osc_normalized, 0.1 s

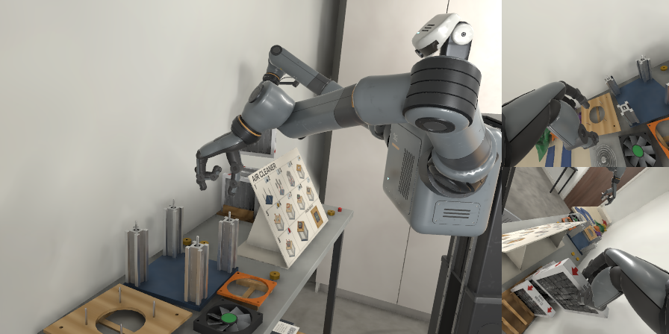R 454 -654 358, 24 -8 -97, 27 96 -1, 15, tips 17 29 124, 25 61 124, 6 60 124, -14 58 121. L 559 119 354, 0 -1 -100, -98 20 0, 31, tips 17 -13 124, 26 -79 125, 6 -43 74, -13 -40 67. Base. Camera 502 1084 697, -1 -96 -29, -100 0 6

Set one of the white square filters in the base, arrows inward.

[0.058, 0.129, 0.000, -0.001, 0.002, 0.084, 0.99, 0.000, 0.000, 0.000, 0.000, 0.000, 0.000, 0.000, 0.000, 0.000, 0.000, 0.000, 0.000, 0.000, 0.000, 0.000, 0.000, 0.000, 0.000, 0.35, 0.000, 0.000, 0.000, 0.000, 0.000, 0.000, 0.000, 0.000, 0.000, 0.000, 0.000, 0.000, 0.000, 0.000, 0.000]
